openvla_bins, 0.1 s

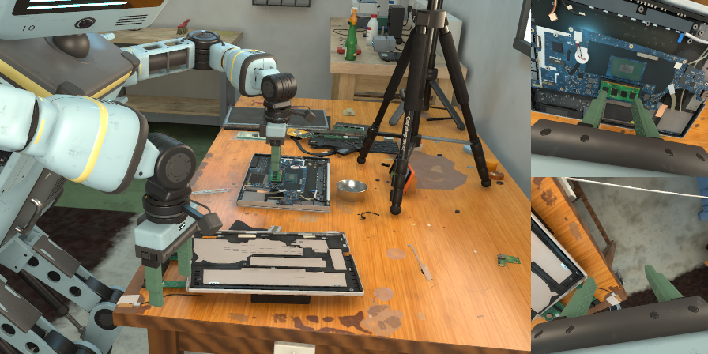R -150 168 857, -2 92 40, -35 36 -86, 79. L 27 -37 1452, -3 92 40, -11 39 -91, 41. Base. Camera 597, 3 -92 -40

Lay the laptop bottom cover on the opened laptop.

128 128 128 128 128 128 183 128 122 125 128 128 128 171 128 128 128
